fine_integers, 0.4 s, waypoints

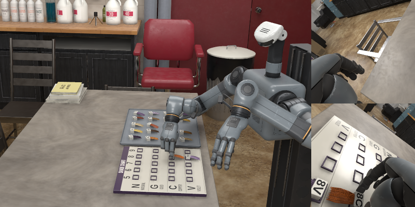R 486 -4 795, 1 4 -100, 50 87 4, 11, tips 16 27 124, 25 64 125, 6 45 63, -14 43 56. L 434 443 1003, 0 0 -100, -71 -70 0, 96, tips 17 13 122, 29 -106 123, 6 -107 125, -18 -107 121. Base. Camera 944 1599 1633, -22 -91 -34, -97 22 2
48613,-393,79548,8121,30320,665,1057,1647,2727,12357,2504,6383,12451,560,4485,6342,-1359,4313,5629,43397,44255,100292,-28954,12173,37,9600,1695,1267,12195,2906,-10600,12348,560,-10692,12458,-1799,-10700,12100,0,0,0

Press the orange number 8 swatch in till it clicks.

48618,-387,79616,8123,30325,650,1368,1610,2463,12340,2514,6689,12464,560,4489,6421,-1348,4317,5621,43410,44249,100285,-28953,12173,37,9600,1695,1267,12195,2906,-10600,12348,560,-10692,12458,-1799,-10700,12100,0,0,2
